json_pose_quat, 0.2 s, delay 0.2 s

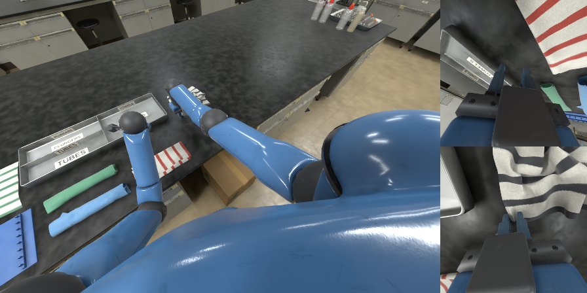R 747 -36 795, 18 2 -98, 31 -95 4, 17. L 570 165 884, 39 19 -90, -80 55 -24, 37. Base. Head -21 59. Camera 93 -25 1451, 48 -19 -86, -36 -93 0
{"right": {"position": [0.747, -0.036, 0.795], "rotation": [0.006, 0.983, 0.159, 0.089], "gripper": 0.017}, "left": {"position": [0.570, 0.165, 0.884], "rotation": [0.223, -0.476, 0.851, -0.016], "gripper": 0.037}, "base": [0.000, 0.000, 0.000], "head": [-0.372, 1.030]}

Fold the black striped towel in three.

{"right": {"position": [0.745, -0.031, 0.792], "rotation": [0.001, 0.983, 0.158, 0.088], "gripper": 0.008}, "left": {"position": [0.571, 0.165, 0.883]}}
